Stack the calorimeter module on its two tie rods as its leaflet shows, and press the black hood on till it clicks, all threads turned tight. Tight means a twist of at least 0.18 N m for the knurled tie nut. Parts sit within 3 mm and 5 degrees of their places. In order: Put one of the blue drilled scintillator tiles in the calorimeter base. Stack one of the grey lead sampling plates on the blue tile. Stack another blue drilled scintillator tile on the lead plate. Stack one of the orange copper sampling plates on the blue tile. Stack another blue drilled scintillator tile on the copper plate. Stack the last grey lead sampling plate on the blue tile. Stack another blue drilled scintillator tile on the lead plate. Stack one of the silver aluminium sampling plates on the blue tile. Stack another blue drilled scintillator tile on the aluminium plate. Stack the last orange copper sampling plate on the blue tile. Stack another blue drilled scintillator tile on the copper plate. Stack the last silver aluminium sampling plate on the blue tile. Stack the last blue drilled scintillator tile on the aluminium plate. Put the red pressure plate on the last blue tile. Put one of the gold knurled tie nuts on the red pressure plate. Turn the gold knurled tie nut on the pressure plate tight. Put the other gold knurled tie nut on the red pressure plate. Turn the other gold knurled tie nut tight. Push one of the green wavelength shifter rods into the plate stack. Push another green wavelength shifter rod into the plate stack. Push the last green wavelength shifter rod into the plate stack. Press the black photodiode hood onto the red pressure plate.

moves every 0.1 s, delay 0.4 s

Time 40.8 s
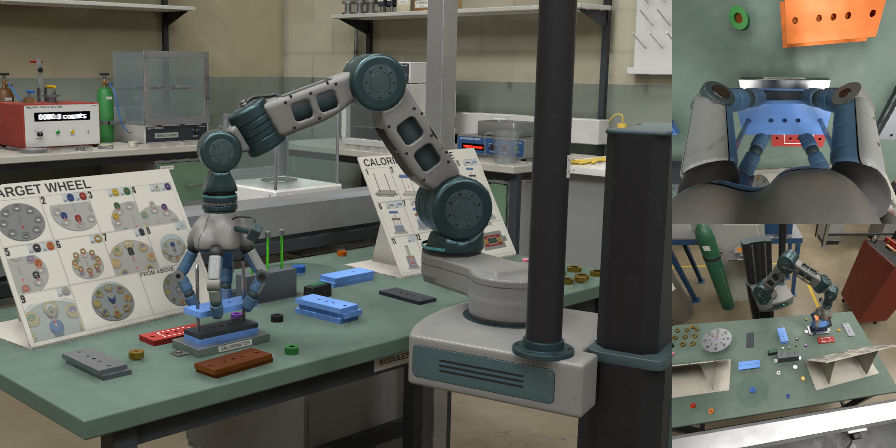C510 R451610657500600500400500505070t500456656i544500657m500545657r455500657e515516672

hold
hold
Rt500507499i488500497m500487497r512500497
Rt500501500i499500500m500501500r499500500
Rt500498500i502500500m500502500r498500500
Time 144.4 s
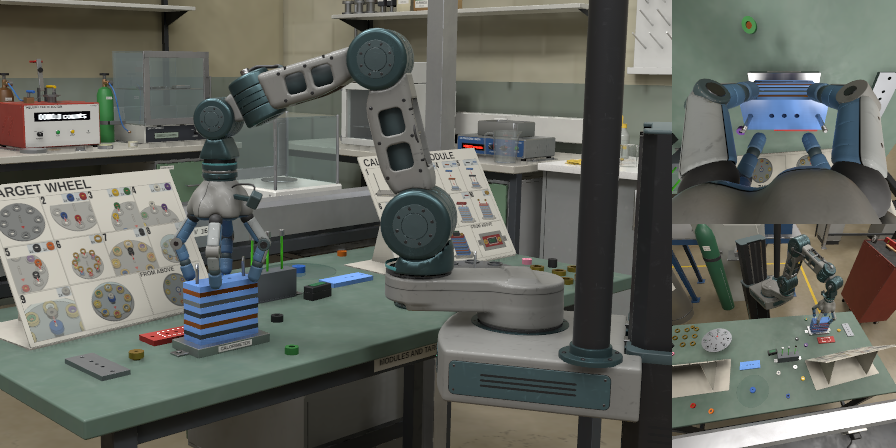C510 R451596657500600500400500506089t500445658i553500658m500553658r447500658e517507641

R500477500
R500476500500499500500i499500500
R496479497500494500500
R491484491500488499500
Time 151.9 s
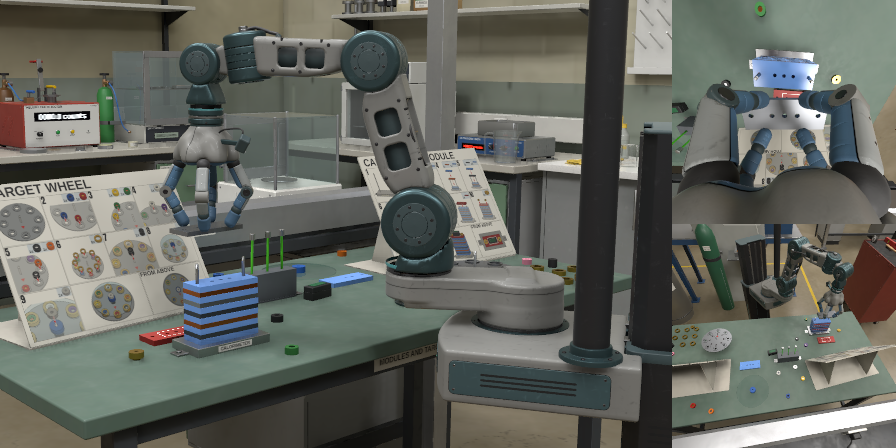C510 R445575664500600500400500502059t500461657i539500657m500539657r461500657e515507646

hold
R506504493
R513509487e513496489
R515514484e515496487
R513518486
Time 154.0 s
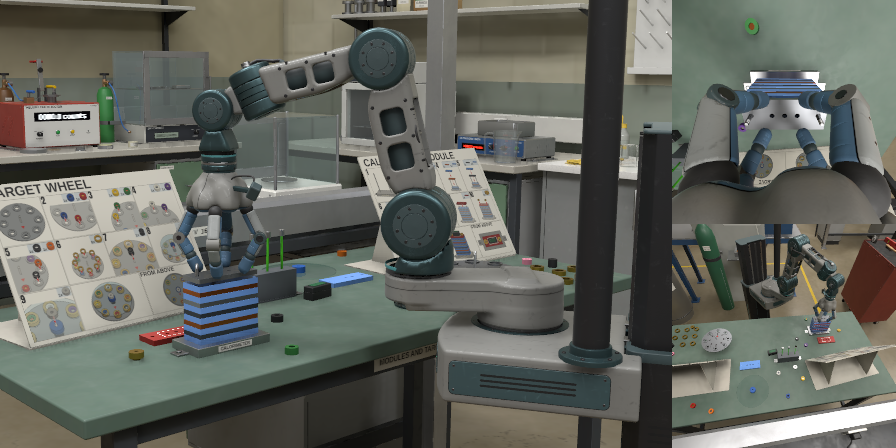C510 R451593657500600500400500506059t500461657i539500657m500539657r461500657e518506641

Rt500505498i489500496m500489496r511500496
R500500500t500491500i507500500m500506500r494500500
Rt500481501i519500501m500519501r481500501
R500500500500500500500t500479501i522500501m500522501r478500501
Rt500488501m500515501r484500501
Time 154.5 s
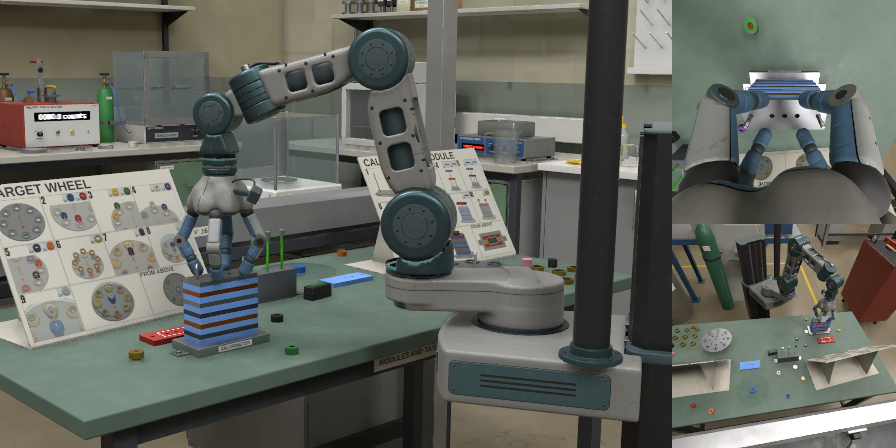C510 R451594657500600500400500506060t500461657i539500657m500539657r461500657e517506641

Rt500496500i507500500r494500500
hold
R500498500
R500488500
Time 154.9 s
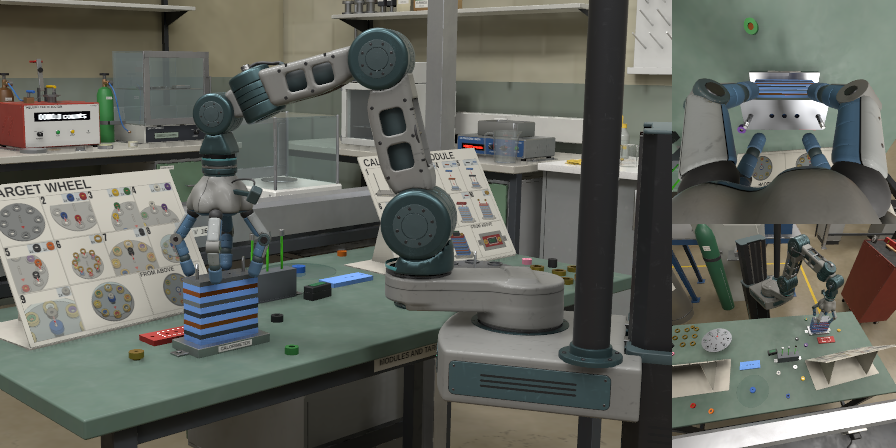C510 R451594657500600500400500506095t500442657i556500658m500556657r444500658e517507641

R501478501
R503476504
R507479509
R516482523
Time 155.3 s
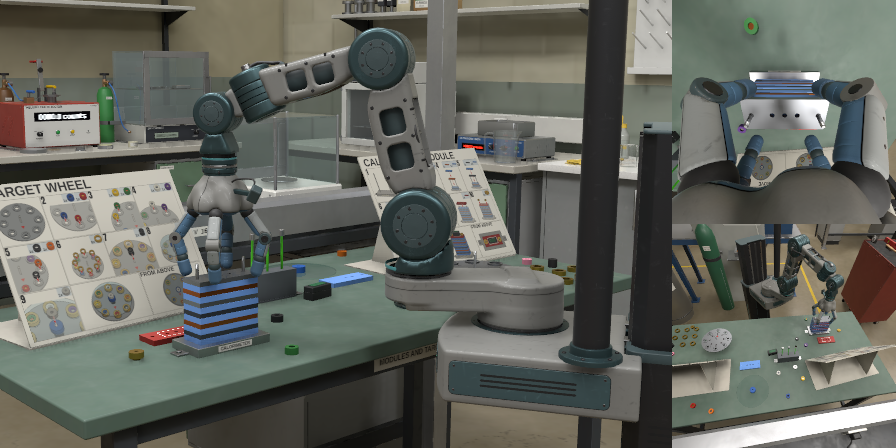C510 R451594657500600500400500506100t500441658i560500658m500559658r441500658e518506641

R526485539
R532488550i499500500
R533491555
R532495557
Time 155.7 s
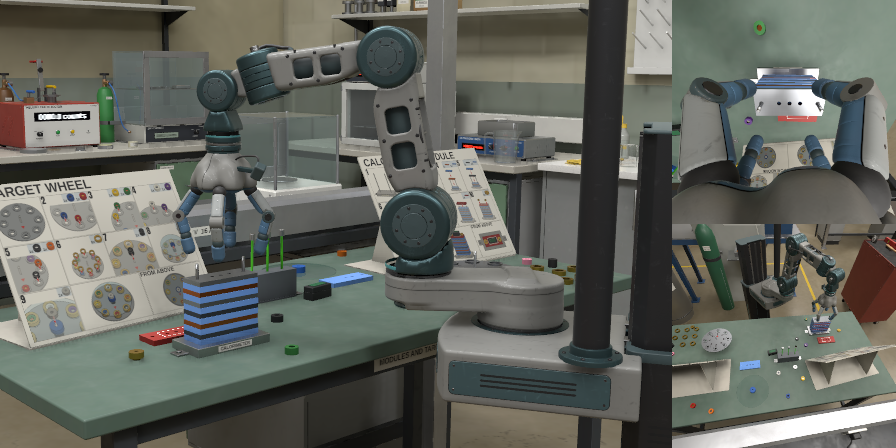C510 R453584660500600500400500506100t500441658i560500658m500559658r441500658e521506642

R532497558
R532500559
R532502559
R531505559
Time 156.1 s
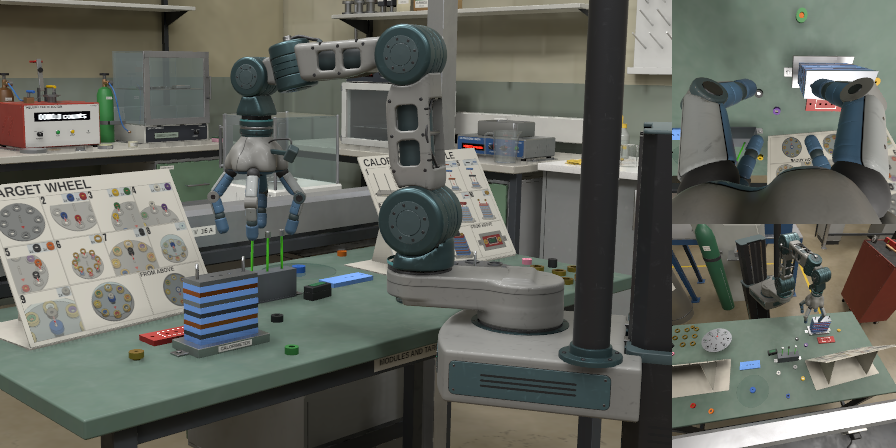C510 R467579681500600500400500506100t500441658i560500658m500559658r441500658e529505647

R531507558
R531510557
R531512558
R530514558
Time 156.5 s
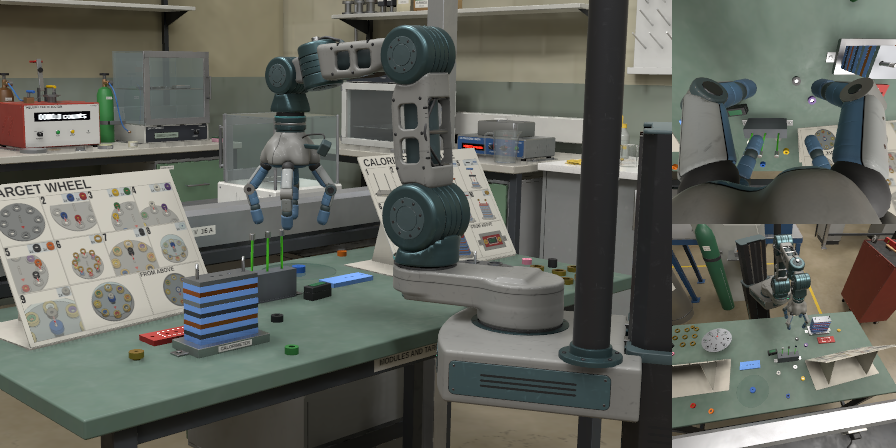C510 R481579706500600499400500506100t500441658i559500658m500559658r441500658e533505657

R528516558
R526519557
R524522557
R520525558
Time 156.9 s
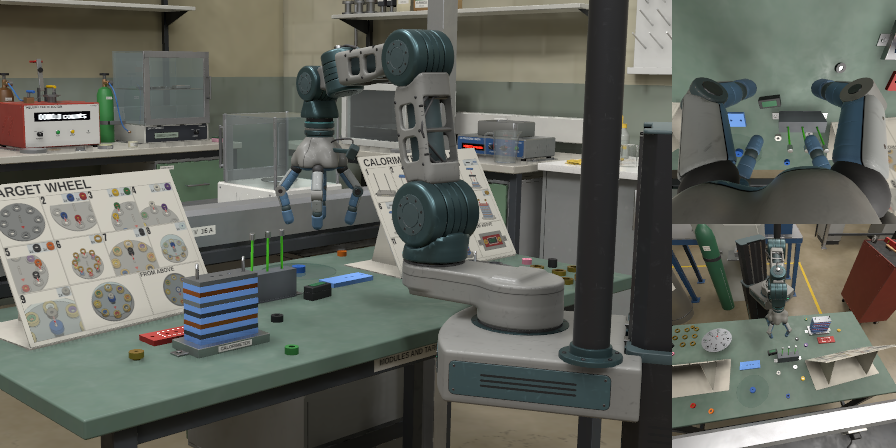C510 R494584731500600499400500506100t500441658i559500658m500559658r441500658e534506671

R515528558
R507531556
R501532550
R497528535
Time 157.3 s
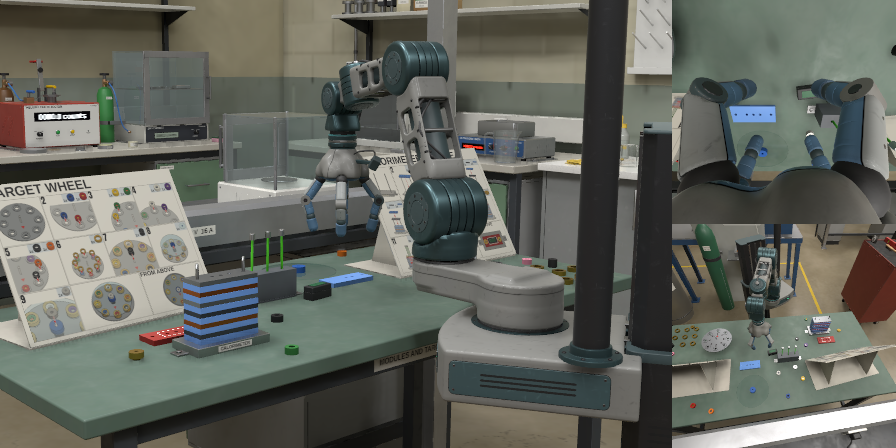C510 R506592755500600499400500506100t500441658i559500658m500559658r441500658e535510690

R496522520
R496512508
R497504502
hold
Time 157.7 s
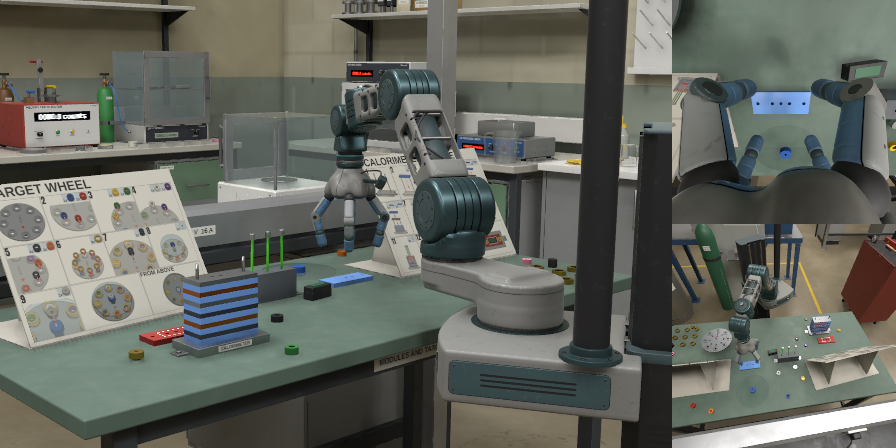C510 R509605778501600499400501506100t500441658i559500658m500559658r441500658e534523711

hold
hold
hold
hold
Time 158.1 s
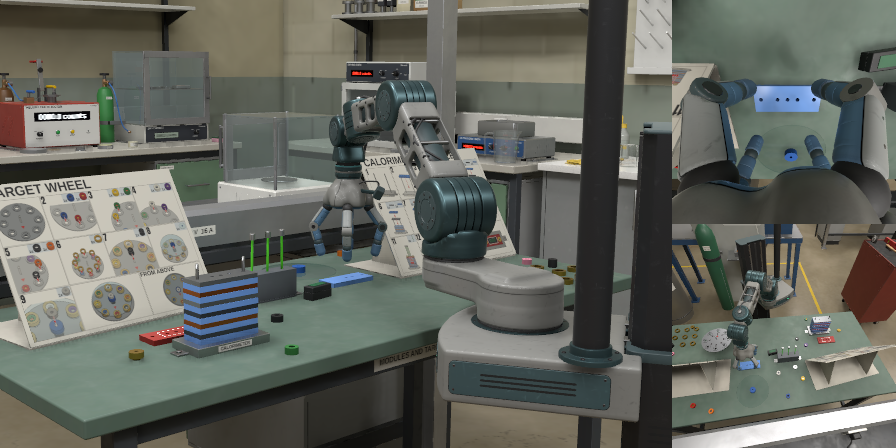C510 R508610781500600499400500506100t500441658i559500658m500559658r441500658e534528716

R499499500
hold
R499500500
hold
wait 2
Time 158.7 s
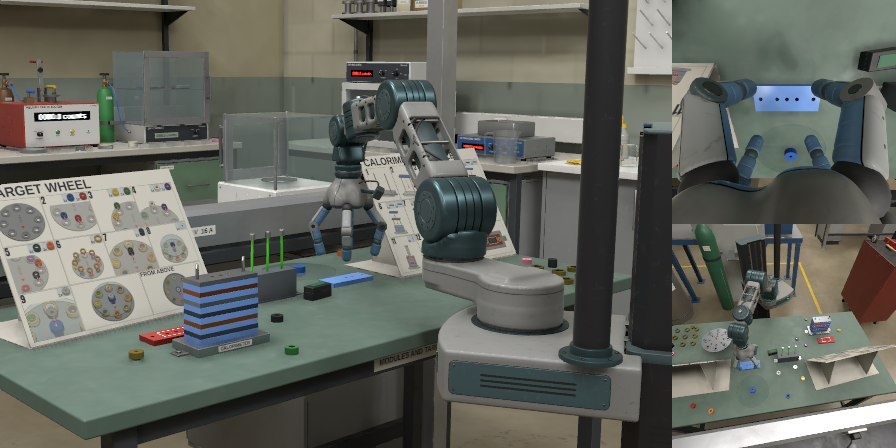C510 R508610781500600500400500506100t500441658i559500658m500559658r441500658e533528716

R500508498t500502500i497500500m500497500r503500500
R499518496t500507499i489500499m500489499r511500499
R498525496t500503500i496500500m500496500r504500500
R499528497t500509499i487500498m500487498r513500498
R500523499t500500501i502500500m500502500r498500500
R500515500t500499500
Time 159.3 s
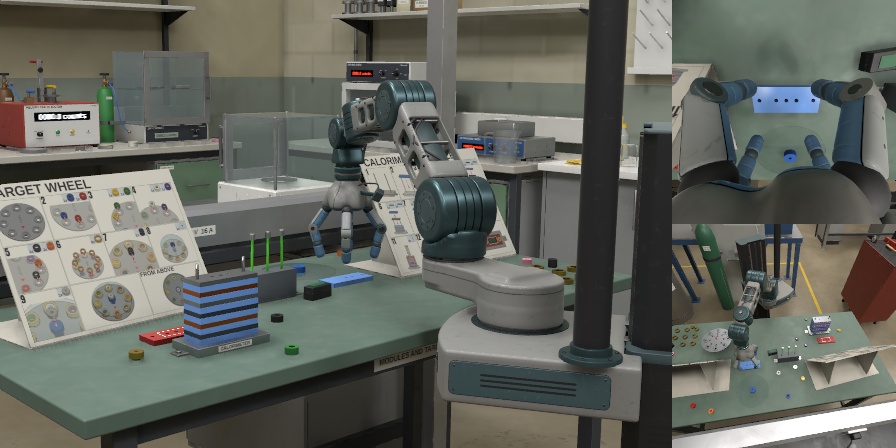C510 R508612781500600500400500506097t500442657i558500658m500558658r442500658e533528716

R500507500
hold
hold
hold
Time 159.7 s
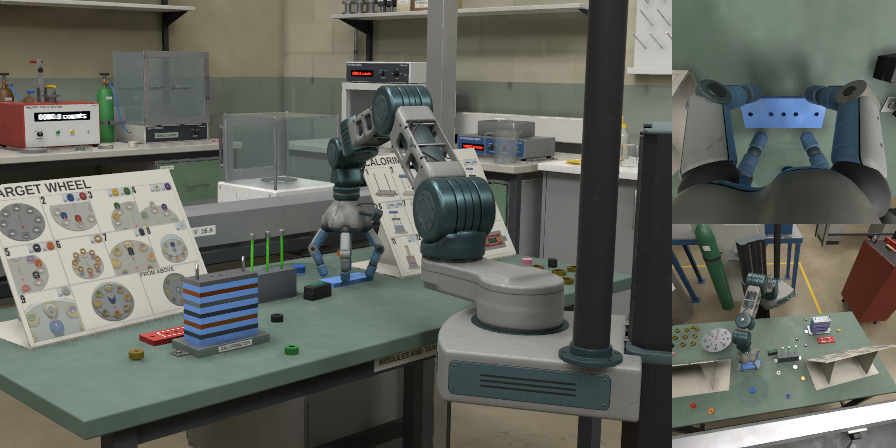C510 R507622780500600500400500506082t500449657i549500657m500549657r451500657e532530717

Rt500505500i495500500m500495500r505500500
hold
Rt500505500i495500500m500495500r505500500
Rt500505500i495500500m500495500r505500500
Rt500505500i495500500m500495500r505500500
Rt500505500i495500500m500495500r505500500
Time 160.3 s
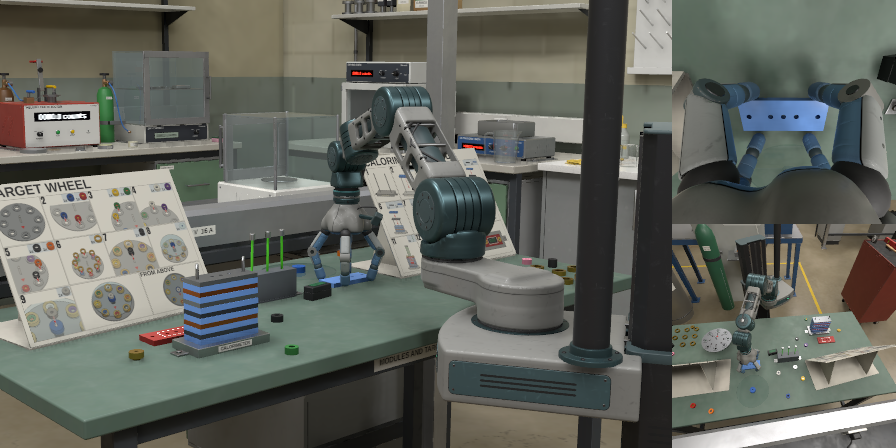C510 R507624780500600500400500506090t500446657i554500657m500554657r446500657e532531718

Rt500505500i495500500m500495500r505500500
Rt500501500i499500500m500499500r501500500
Rt500505499i492500498m500492498r508500498
hold
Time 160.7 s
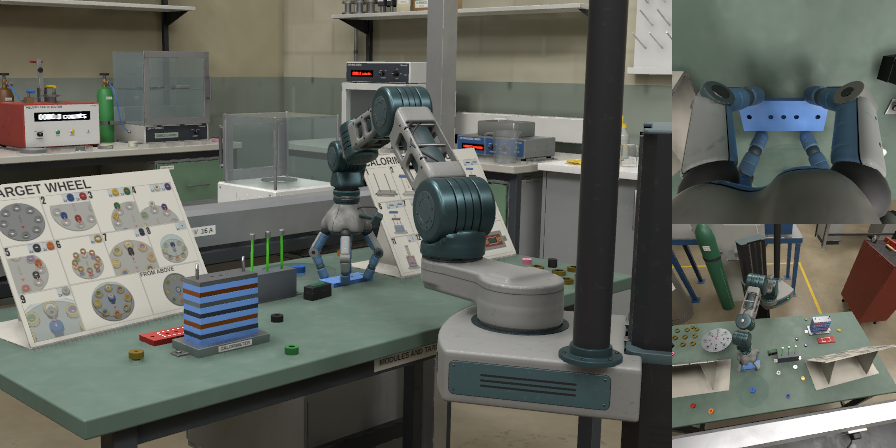C510 R507624780500600500400500506075t500453657i547500657m500547657r453500657e532531718

Rt500506499i492500498m500491498r509500498
Rm500493499r507500499
Rt500505499i493500499m500493499r507500499
Rt500506499i492500499m500492499r508500499
Rt500506498i491500498m500491498r509500498
R500502500t500506499i490500498m500491498r509500498
R500500500i489500497m500489497r511500497
